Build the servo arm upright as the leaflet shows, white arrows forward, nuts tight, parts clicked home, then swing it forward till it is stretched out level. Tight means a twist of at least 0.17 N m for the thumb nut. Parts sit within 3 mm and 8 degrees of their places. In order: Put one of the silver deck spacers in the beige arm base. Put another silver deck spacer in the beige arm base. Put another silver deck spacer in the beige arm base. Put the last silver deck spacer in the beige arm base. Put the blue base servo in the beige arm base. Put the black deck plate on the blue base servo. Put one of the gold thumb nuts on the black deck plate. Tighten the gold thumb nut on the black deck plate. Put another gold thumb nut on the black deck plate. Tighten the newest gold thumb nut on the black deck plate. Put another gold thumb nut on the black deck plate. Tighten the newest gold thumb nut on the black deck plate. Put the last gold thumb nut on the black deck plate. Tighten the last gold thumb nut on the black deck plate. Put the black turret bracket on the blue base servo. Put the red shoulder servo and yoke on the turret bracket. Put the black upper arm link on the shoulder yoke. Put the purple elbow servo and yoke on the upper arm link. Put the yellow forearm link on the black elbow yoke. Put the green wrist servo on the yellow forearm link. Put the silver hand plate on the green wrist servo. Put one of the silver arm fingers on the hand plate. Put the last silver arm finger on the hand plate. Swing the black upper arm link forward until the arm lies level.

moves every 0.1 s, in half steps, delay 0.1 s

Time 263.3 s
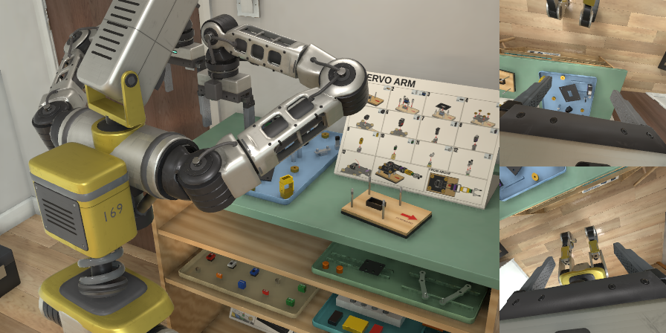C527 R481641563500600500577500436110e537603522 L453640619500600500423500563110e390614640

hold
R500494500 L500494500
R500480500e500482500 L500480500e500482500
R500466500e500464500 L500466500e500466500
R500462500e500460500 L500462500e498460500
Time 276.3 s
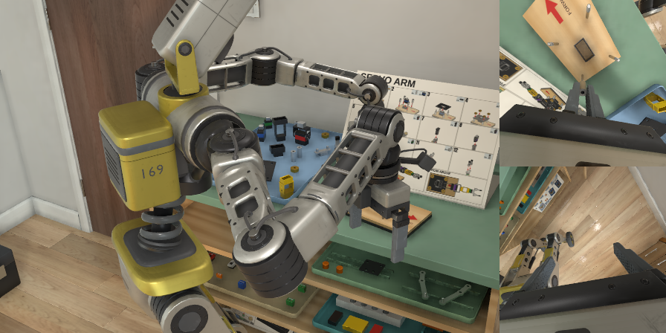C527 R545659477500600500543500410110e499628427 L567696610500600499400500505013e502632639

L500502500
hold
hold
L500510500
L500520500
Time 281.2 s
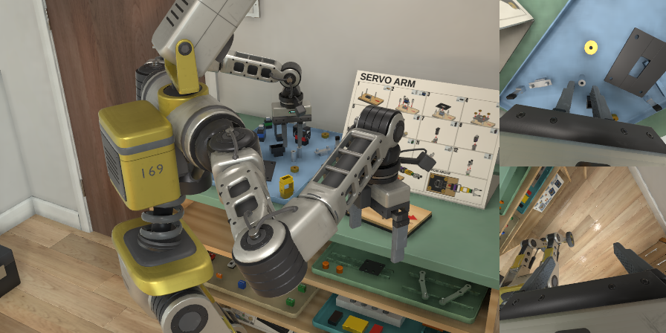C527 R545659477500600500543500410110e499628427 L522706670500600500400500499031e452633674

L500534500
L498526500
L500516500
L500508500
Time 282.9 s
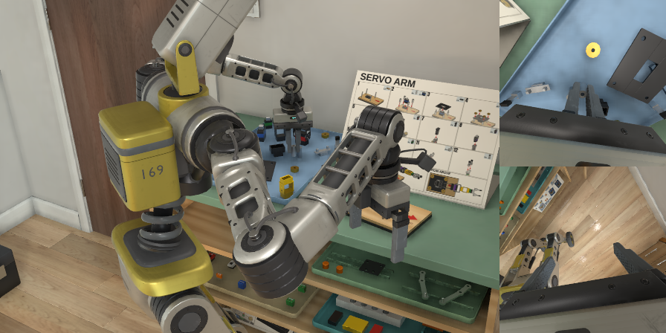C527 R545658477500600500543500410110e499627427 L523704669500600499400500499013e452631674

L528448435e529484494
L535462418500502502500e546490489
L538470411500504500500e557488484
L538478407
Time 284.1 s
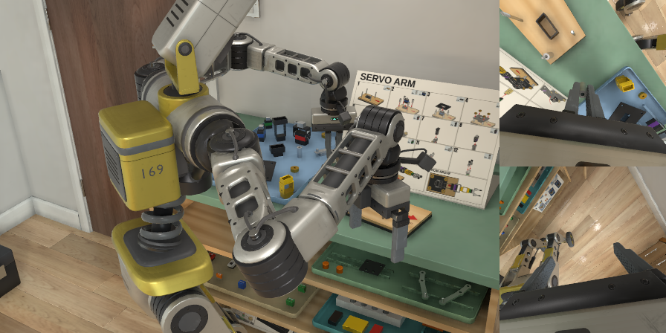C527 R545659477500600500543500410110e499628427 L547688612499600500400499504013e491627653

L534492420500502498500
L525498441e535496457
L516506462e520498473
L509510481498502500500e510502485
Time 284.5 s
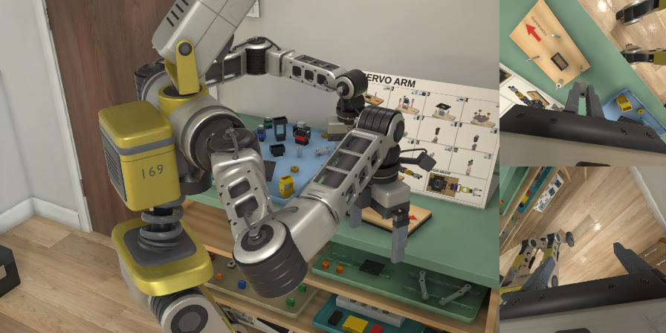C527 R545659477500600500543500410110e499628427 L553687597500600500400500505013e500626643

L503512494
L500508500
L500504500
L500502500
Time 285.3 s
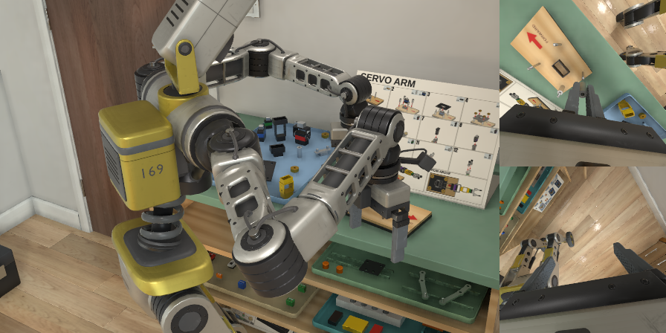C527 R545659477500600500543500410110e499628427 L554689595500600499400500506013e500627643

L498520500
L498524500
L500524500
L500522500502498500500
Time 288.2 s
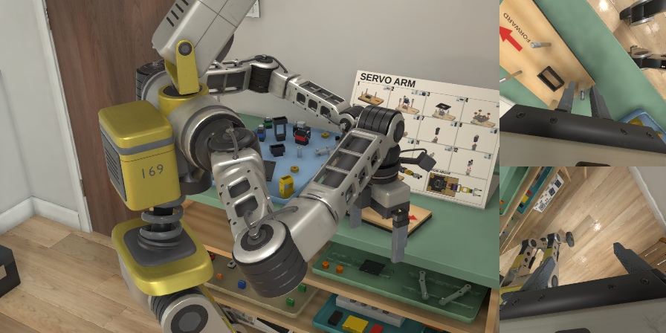C527 R545659477500600500543500410110e499628427 L554705595500600500400500505028e500635641

L490430515500492500500
L477448529500486500500
L463470547500478500500
L450486563500470500500
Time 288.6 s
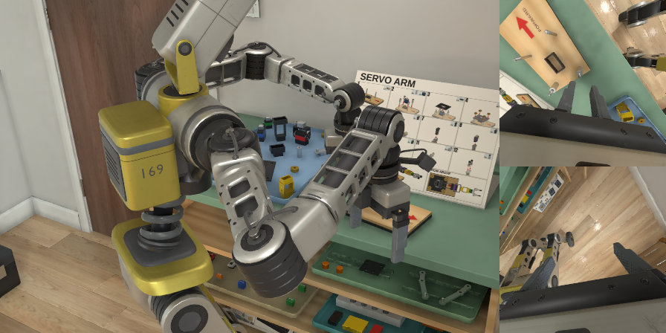C527 R545659477500600500543500410110e499628427 L549693601501600500400501494028e495629649

L443494570500466502500
L442498574500464502500
L442498574500464500500
L442496574500464500500
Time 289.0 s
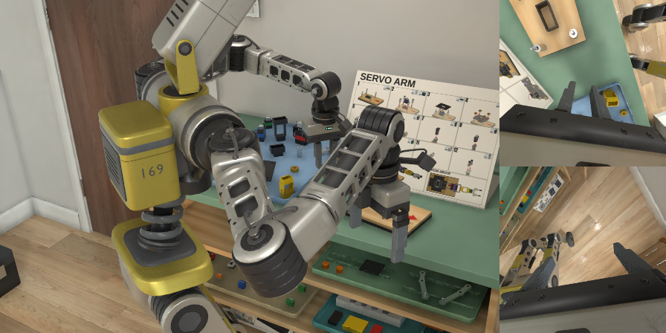C527 R545659477500600500543500410110e499628427 L536692618501600500405501468028e480628663

L445496569500466502500
L453496558500472502500
L465498543502478502500e454490521
L477498529502486500500
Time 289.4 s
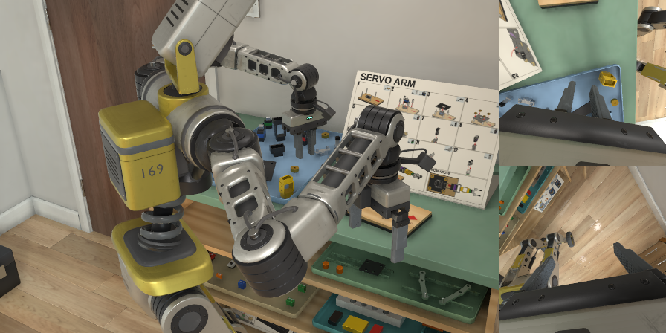C527 R545658477500600500543500410110e499628427 L525691630500600500415500448028e466627670

L490498515500494500500
L495500505
hold
hold
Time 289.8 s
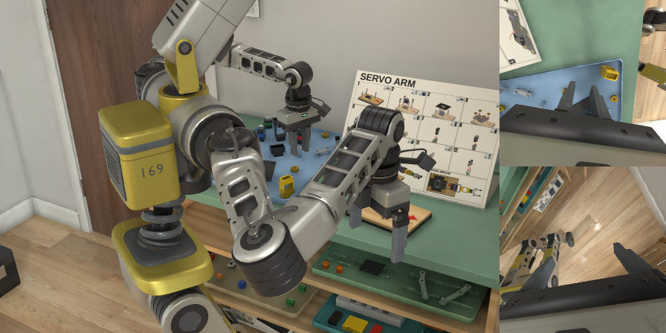C527 R545659477500600500543500410110e499627427 L524691633500600500416500445028e463626671

hold
B500500496
B500500484
B500500468
R498500498 L502500498 B500500453
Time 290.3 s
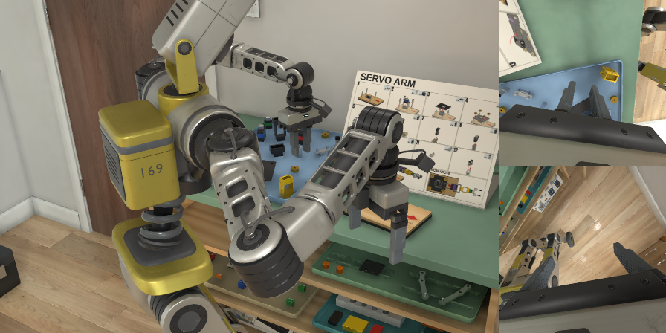C527 R544659475500600500541500409110e496627426 L526691631500600500415500447028e466626671

L503500496 B500500442
B500500436
R500500498 B500500435
B500500439
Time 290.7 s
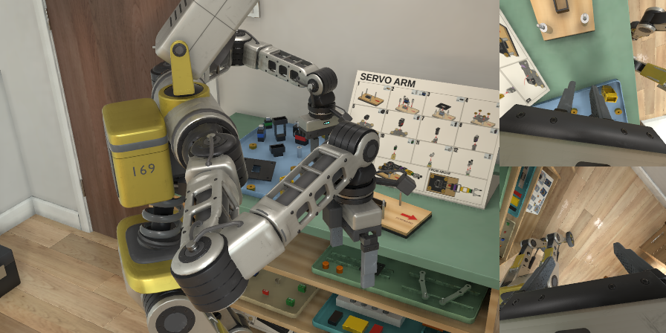C527 R530659460500600500525500403110e475628420 L539691617500600500407500462028e488626666

R500500500 B500500448
B500500460
B500500476
R502500502 L500500502
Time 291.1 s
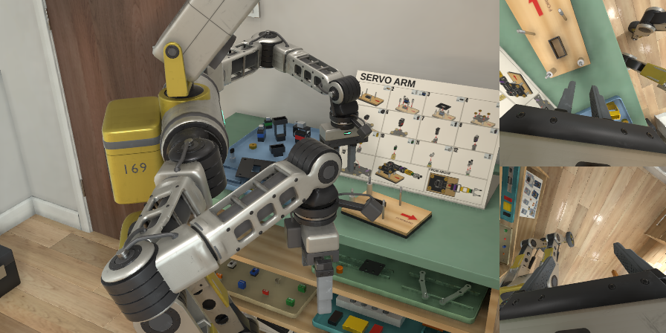C527 R514659447500600500508500400110e452628418 L550691600500600500402500479028e508626658

L499500504500498500500
hold
hold
hold
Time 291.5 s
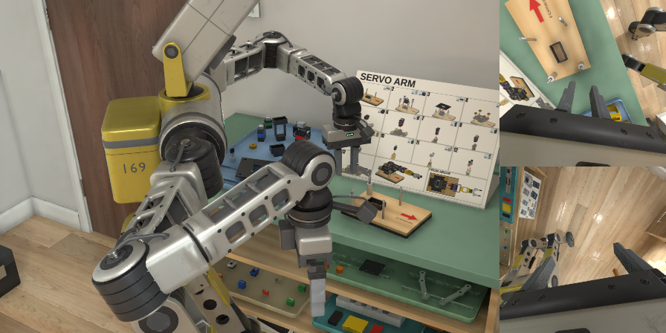C527 R514659447500600500508500400110e453627418 L550691601500600500402500478028e508626658

L496500512500500500503
L492502527
L484504550
L477506573500502500500
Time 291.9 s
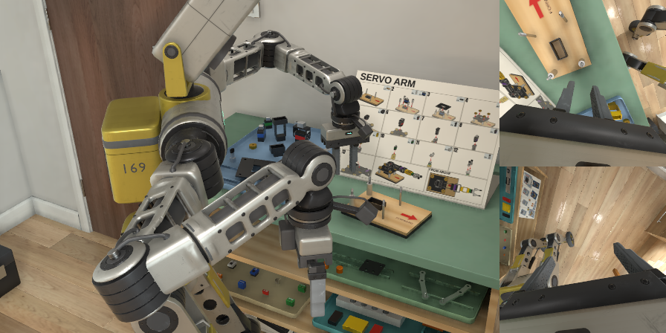C527 R514659447500600500508500400110e453627418 L549691605500600500402500478031e503627662

L473508587
L472508593
L470506593
L470506595500502500500
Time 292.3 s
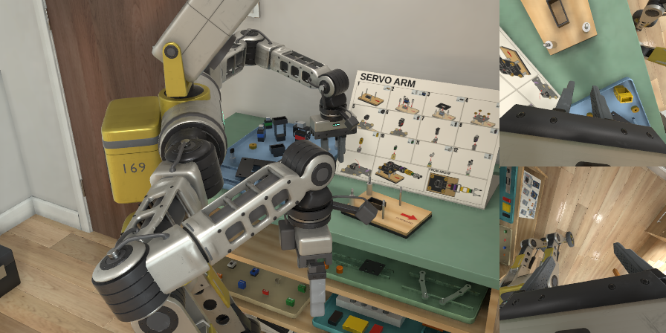C527 R514659447500600500508500400110e453627418 L543693624500600500402500479031e486627671

L472508595
L472508595
L470508595
L470512593502502500500
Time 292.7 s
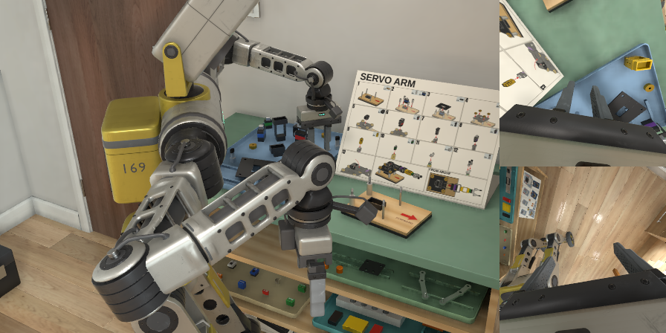C527 R514659447500600500508500400110e453627418 L537694643500600500402500480031e473627675

L472516593
L472518593500502500500
L473518587
L477518575
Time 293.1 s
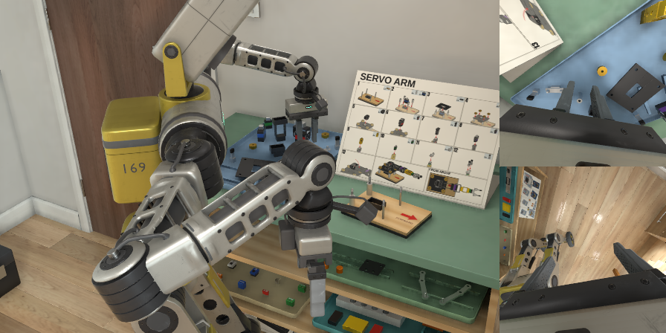C527 R514659447500600500508500400110e453627418 L530698666500600500402500481031e459627676

L484518552
L489518531
L496516516
L499512506
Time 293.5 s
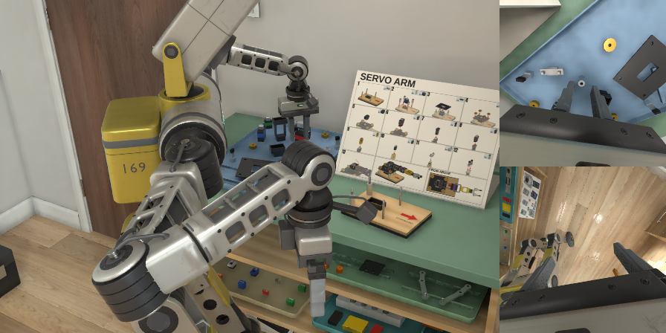C527 R514659447500600500508500400110e453627418 L526702676500600500402500481031e457627676

L500508500
L500504500
hold
hold
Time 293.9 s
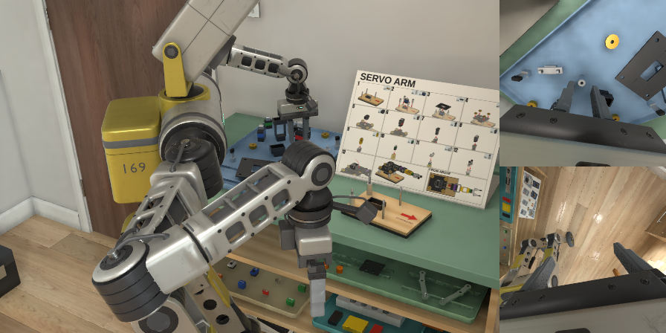C527 R514659447500600500508500400110e453627418 L526704677500600500402500482031e457627676

L502514498500502502500
L505528497
L504534499
L500534500
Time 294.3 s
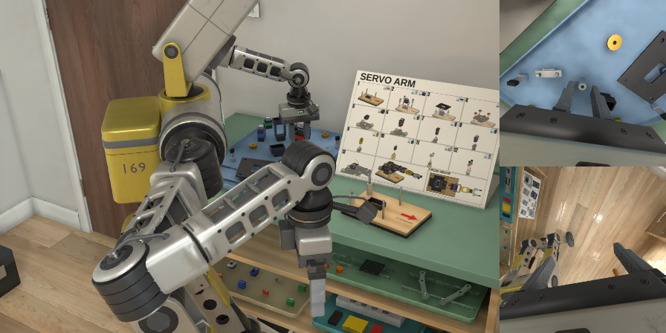C527 R514659447500600500508500400110e453627418 L527709676499600500402499482031e460628676

L500526500
L500516500
L500508500
L500504500
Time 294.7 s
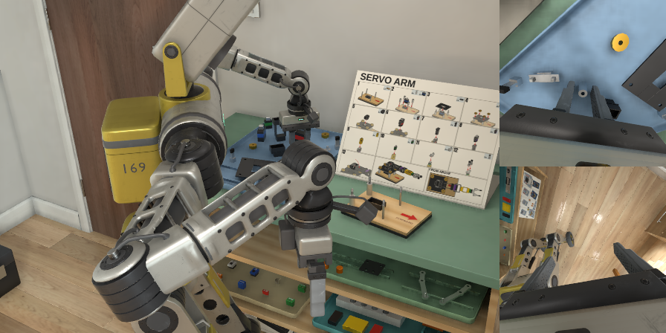C527 R514659447500600500508500400110e453627418 L527713676500600500402499482031e461629676

hold
hold
L500500500500500500469
hold
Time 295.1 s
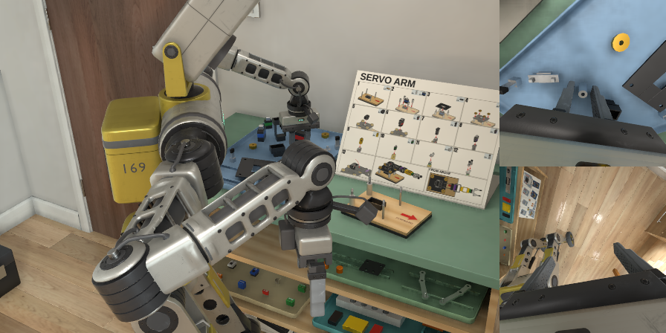C527 R514659447500600500508500400110e453627418 L527713676500600500402499482016e461629676

hold
hold
L500498500
L500486500
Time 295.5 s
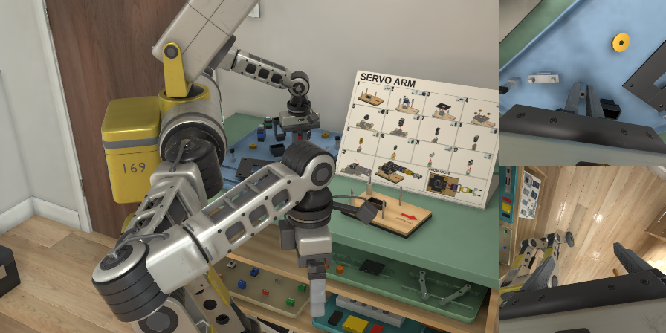C527 R514659447500600500508500400110e453627418 L527713676499600500402499482013e461629676

L501468496
L507446483
L515430466
L527432441
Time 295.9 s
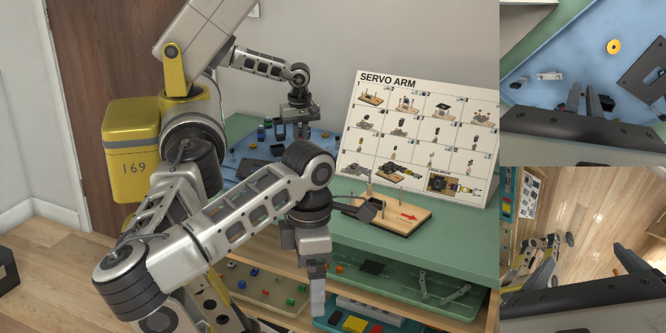C527 R514659447500600500508500400110e453627418 L529702672500600500402500482013e459627676

L534444422500502500500
Re500500498 L542458411e551494498
L544468410500502500500e563494495
L548476408e572496491
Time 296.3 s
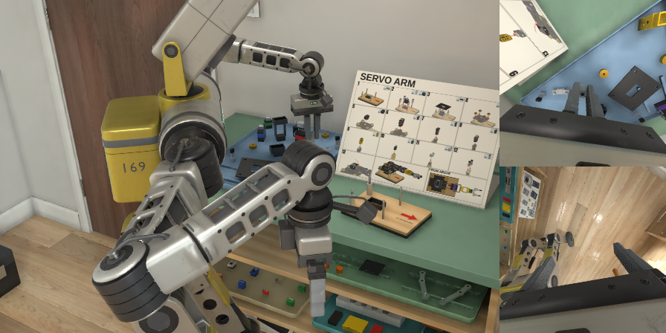C527 R514659447500600500508500400110e453628418 L537692654500600500401500484013e469626675

L550484408500502500500e581496484
L554488409e586494479
L556492409498502500500e586494466
L560492412498502500500
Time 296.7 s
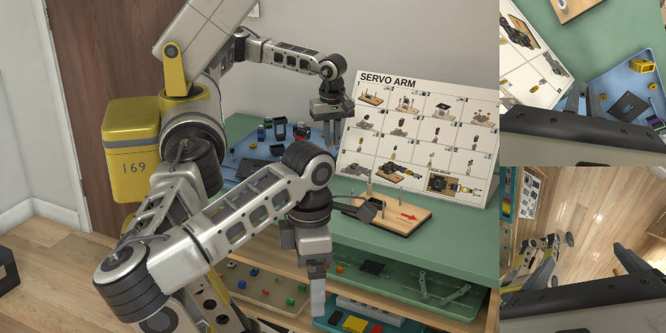C527 R514659447500600500508500400110e453628418 L549689633500600500401500485013e488625670

L563492414500502500500
L565492415500504500500
L567492417
L569492419
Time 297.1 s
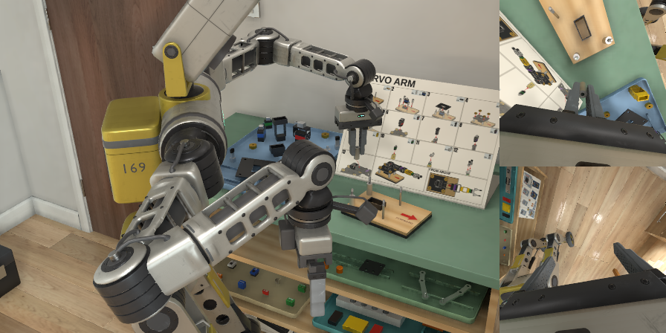C527 R514659447500600500508500400110e453628418 L564687615499600500401499487013e508625658

L570492422500502498500
L571494428
L569498433498502498500
L554504449
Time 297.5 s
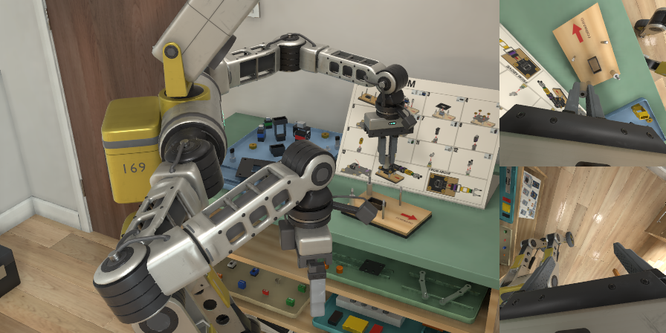C527 R514659447500600500508500400110e453628418 L580686598499600500401499488013e522626641

L535510469500502498500
L518512487
L507512495
L502510500
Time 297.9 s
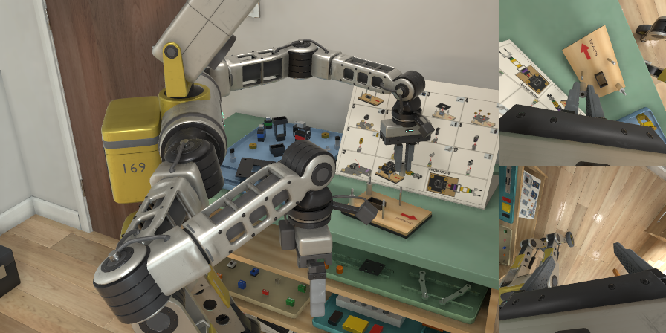C527 R514659447500600500508500400110e453628418 L585688593500600500401500489013e526627635

hold
L500502502
hold
hold
L500500500
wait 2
L500510500
